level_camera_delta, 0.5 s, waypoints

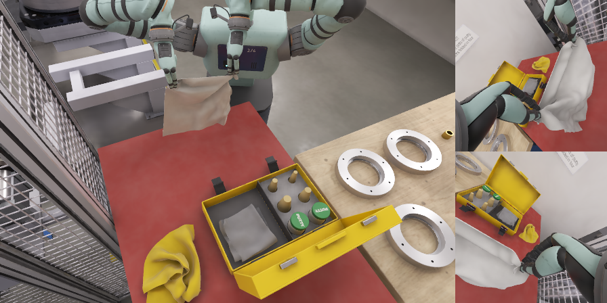R -143 510 613, 0 100 0, 13 0 -99, 0, tips 14 31 105, 18 43 105, 7 42 106. L 29 510 681, 0 100 1, 5 -1 100, 0, tips 13 -35 105, 19 -44 106, 2 -38 105. Base. Camera 792, 2 81 59, 100 -3 0

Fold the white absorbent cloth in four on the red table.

R501502501t502531485i498482491m497490494 L502501502499511500500t503473486i497518491m502507495
